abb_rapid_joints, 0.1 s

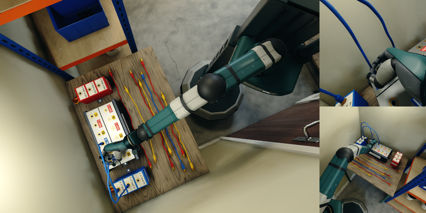R joints 33 64 71 -32 77, 772 -427 138, 95 8 -31, 9 -100 4, 0, tips 20 40 103, 20 50 106, 7 43 69. Torso joints 657. Base. Camera 522 -269 1032, -11 -6 -99, -42 91 -1
MoveAbsJ [33.5,64.0,70.5,-31.7,77.4], vmax, fine, tool0;
g_MoveTo 0.0;
Set_thumb [20.0,40.3,103.5];
Set_index [19.6,49.7,106.3];
Set_middle [6.6,43.4,69.4];
Set_torso [657.1];
Set_base [0.0,0.0,0.0];

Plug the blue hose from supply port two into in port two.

MoveAbsJ [33.5,64.2,70.4,-31.7,77.3], vmax, fine, tool0;
Set_thumb [22.0,65.3,84.5];
Set_index [25.6,24.7,83.3];
Set_middle [6.6,43.5,66.3];
